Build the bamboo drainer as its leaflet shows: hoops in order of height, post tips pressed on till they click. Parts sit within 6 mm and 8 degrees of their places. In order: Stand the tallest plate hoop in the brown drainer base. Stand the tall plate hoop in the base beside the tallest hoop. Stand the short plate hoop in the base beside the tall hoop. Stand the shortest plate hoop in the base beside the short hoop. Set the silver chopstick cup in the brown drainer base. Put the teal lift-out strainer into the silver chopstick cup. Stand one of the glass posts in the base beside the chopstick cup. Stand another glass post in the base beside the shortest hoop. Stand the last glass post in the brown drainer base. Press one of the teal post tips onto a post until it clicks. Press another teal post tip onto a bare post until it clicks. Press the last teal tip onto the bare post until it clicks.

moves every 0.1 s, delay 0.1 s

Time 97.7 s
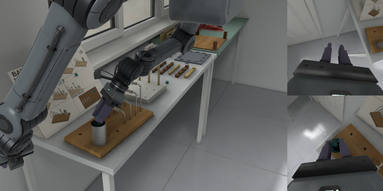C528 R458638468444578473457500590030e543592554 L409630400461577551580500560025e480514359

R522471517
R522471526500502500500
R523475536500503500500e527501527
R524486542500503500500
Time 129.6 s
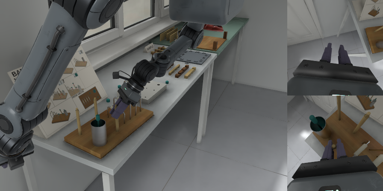C528 R470648486441577477463500593015e555592570 L409630401461577551580500560025e480514359

hold
hold
R500500500500500500515
hold
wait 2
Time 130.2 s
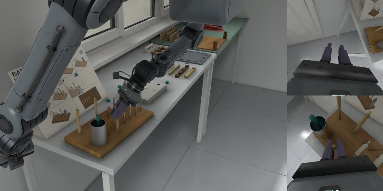C528 R470648485441577476463500593015e555592570 L409630401461577551580500560025e480514359

hold
hold
hold
hold
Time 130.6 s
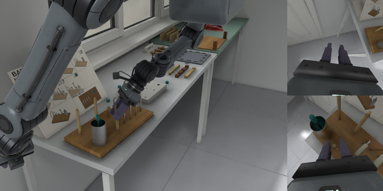C528 R470648485441577476463500593030e555592570 L409630401461577551580500560025e480514359

R507490503
R514480506
R520474509
R522471511501500500514e511495519
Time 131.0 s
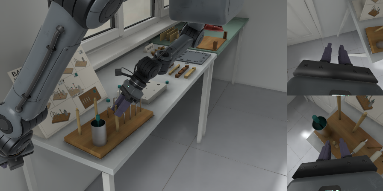C528 R473643487441577476463500593030e557591573 L409630401461577551580500560025e480514359

R517473521500502500500e514493522
R509479533500505500500e516491525
R498487544500506501500e519490524
R491494549500507501500e522490521
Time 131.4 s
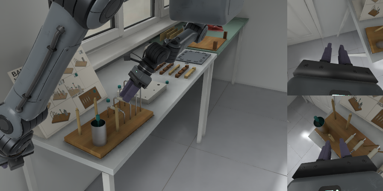C528 R480632496440577479466500594032e563588583 L409630401461577551580500560025e480514359

R488496552500508500500e522490518
R487497552500508500500e520490517
R487497553500508501500e517489516
R488498552500509501500
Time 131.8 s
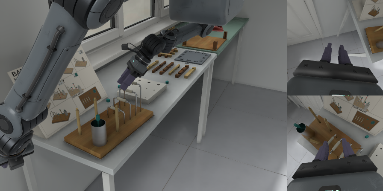C528 R475629519438577486477499597044e572583592 L409630401461577551580500560025e480514359

R488500552500509500500
R487504551500508500500
R489515547500509501500
R491528541500510501500
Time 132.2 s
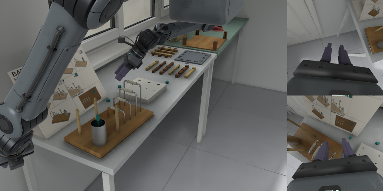C528 R469630542436576494490500599044e577578599 L409630401461577551580500560025e480514359

R494540530500509500500
R494546520500508500500
R492546514500507501500
R489543511501506501500
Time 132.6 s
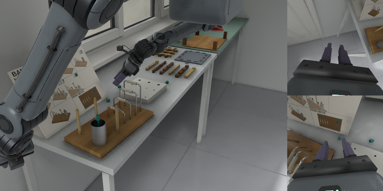C528 R466646557435576502504500600044e577579598 L409630401461577551580500560025e480514359

R488532507e488512484
R489520502500501500500
R494510501
hold
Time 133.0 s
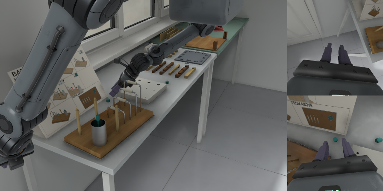C528 R461661560435576506509500600044e572584592 L409630401461577551580500560025e480514359

hold
hold
hold
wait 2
R495505500
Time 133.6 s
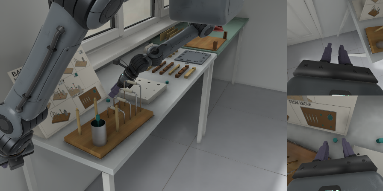C528 R460661560435576506509500600044e572584591 L409630401461577551580500560025e480514359

R490511500
R487514499
R486515500
R489513501
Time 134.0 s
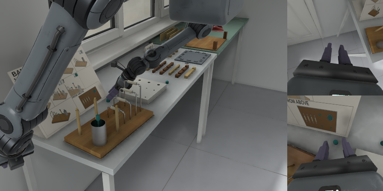C528 R456665560435576506509500600044e568585589 L409630401461577551580500560025e480514359

R492509501
R496505501
hold
hold
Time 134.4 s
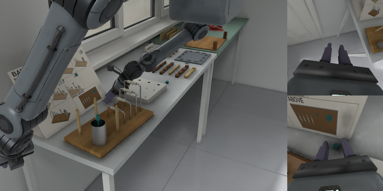C528 R453670560435576506509500600044e564586586 L409630401461577551580500560025e480514359

R500500500500500500460
R500500500500500500460
R500500500500500500460
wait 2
R500500500500500500470
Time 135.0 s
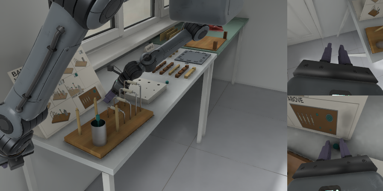C528 R453670560435576506509500600023e564586586 L409630401461577551580500560025e480514359

hold
hold
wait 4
R500488499
R500474498
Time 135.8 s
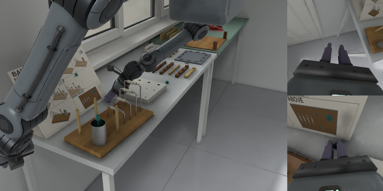C528 R453669560435576506509500600017e564586586 L409630401461577551580500560025e480514359

R499462494500497500500
R498454487500493500500
R498451482500491500500e505492512
R497452477500490500500
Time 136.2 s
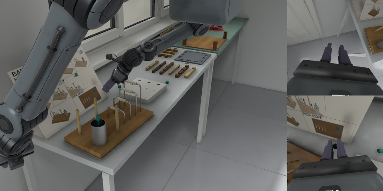C528 R452651556434575502503499600017e566583592 L409630401461577551580500560025e480514359

R497458468500490500500
R495465460500490500500
R495474453499490500500
R495481449499491500500
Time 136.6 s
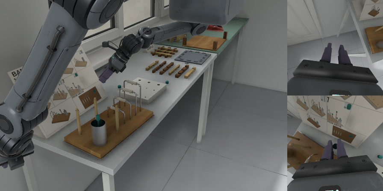C528 R451633541435575492487499599017e564582593 L409630401461577551580500560025e480514359

R495485446500491500500e479510479
R495487446500491500500e478510476
R495487446500491500500e477508475
R495487447500490500500
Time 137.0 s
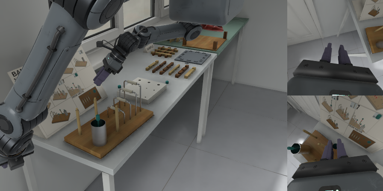C528 R449627517436575483474500596017e555586584 L409630401461577551580500560025e480514359

R495488447500490500500
R495491448500491499500
R494505454500492499500e480502475
R493519463499492500500e484500482
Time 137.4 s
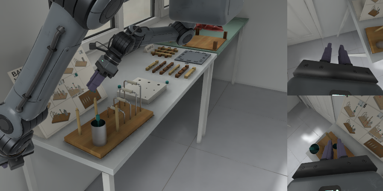C528 R447623493440576474460499592017e544588573 L409630401461577551580500560025e480514359

R490520476e486498487
R488513488500498500500e488497490
R491506495e493498494
hold
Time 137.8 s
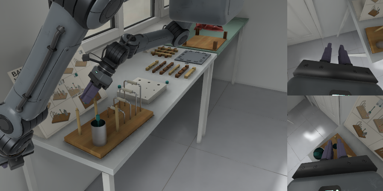C528 R443630484442576470454500589017e537587565 L409630401461577551580500560025e480514359

hold
hold
hold
hold
hold
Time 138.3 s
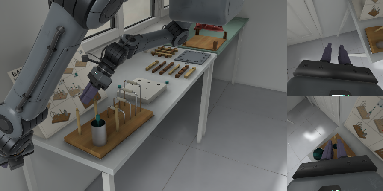C528 R443630484442576470454500589017e537587565 L409630401461577551580500560025e480514359

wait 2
R492501496
R484501492
R480500491
R483502493
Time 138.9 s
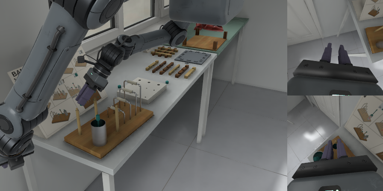C528 R438630482442576470454500589017e534586562 L409630401461577551580500560025e480514359

R490505496
R497507499
R500507500
R500507500
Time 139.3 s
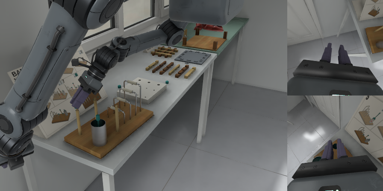C528 R434633480442576470454500589017e530585559 L409630401461577551580500560025e480514359

hold
hold
hold
R501505501
R501508501
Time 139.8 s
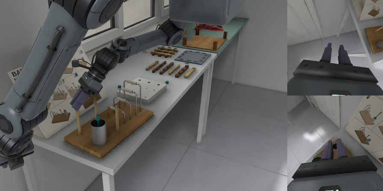C528 R434634480442575470454500589017e530585559 L409630401461577551580500560025e480514359

R502510502
R503511502
hold
R503508501
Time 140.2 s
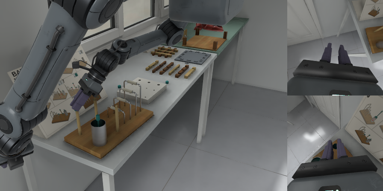C528 R434635480441575470454500589017e530585559 L409630401461577551580500560025e480514359

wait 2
R502503501501500499517
R501501500
R500500500
hold
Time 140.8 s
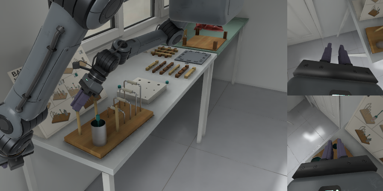C528 R434635480441575470454500589017e530585559 L409630401461577551580500560025e480514359

hold
hold
hold
hold
R507491503e508504504
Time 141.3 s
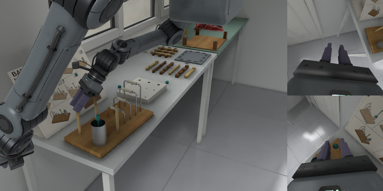C528 R434635480442576470454500589034e530584559 L409630401461577551580500560025e480514359

R514483509500501500510
R519483521500503500500
R521487531500505500500
R519496542500508500500e528504528
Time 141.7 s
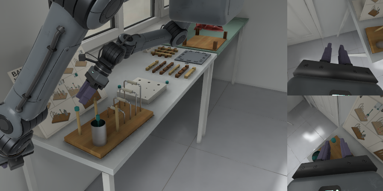C528 R441629486441575472457500590034e535586564 L409630401461577551580500560025e480514359

R517504549500511500500e530502529
R516507551500512500500e529498530
R516506552500512500500e528496529
R516506551500511500500e528494528
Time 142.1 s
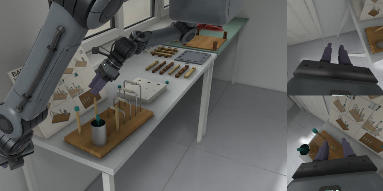C528 R448630508437575482472500596044e548587577 L409630401461577551580500560025e480514359

R516507551500511500500e528493526
R516507551500512500500
R516507552500512500500
R516506552500511500500
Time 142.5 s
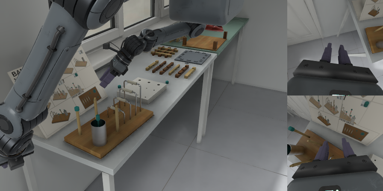C528 R455633531435575493490500599044e560584590 L409630401461577551580500560025e480514359

R516506551500511500500
R516507551500512500500e526489516
R517507551500512499500e526489514
R517506551500511499500e524486514
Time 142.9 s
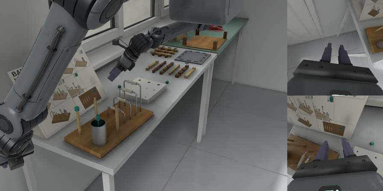C528 R462636554435576505508500600044e572578599 L409630401461577551580500560025e480514359

R517507551501511500500
R517511551501512500500
R516516548500512500500
R514523544500512500500
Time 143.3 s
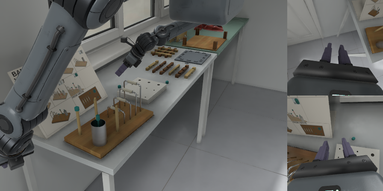C528 R470640577437576517525500597044e582572605 L409630401461577551580500560025e480514359

R513532540500512500500
R507536533500510500500
R500536527501508500500
R494529518
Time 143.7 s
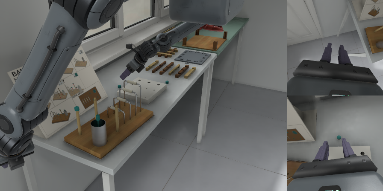C528 R474654594441576526541500591044e584572605 L409630401461577551580500560025e480514359

R491519509500501500500
R494509504
hold
hold
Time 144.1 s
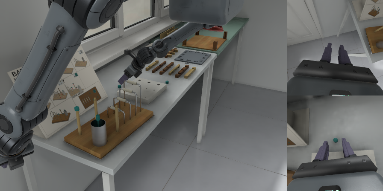C528 R471661598441576528543500590044e580575602 L409630401461577551580500560025e480514359

hold
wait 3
R496505502
R491511505
R487515506
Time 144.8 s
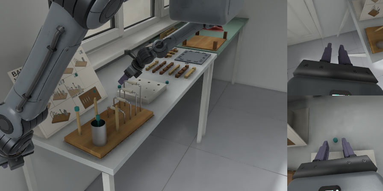C528 R470662598441576528543500590044e579576601 L409630401461577551580500560025e480514359

R487515506500500499500
R490513504
R493510504
R497505502
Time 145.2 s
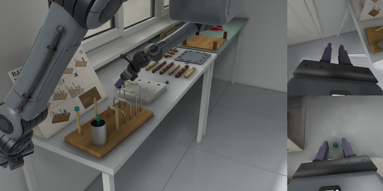C528 R465668601442576528543500590044e573579598 L409630401461577551580500560025e480514359

R499501500
R500500500
R500500500500500500460
R500500500500500500460
R500500500500500500460
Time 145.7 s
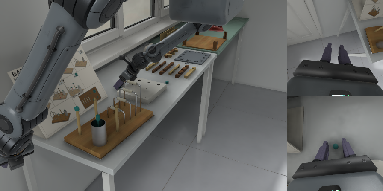C528 R464670601442576528543500590044e572579597 L409630401461577551580500560025e480514359

hold
R500500500500500500467
hold
hold
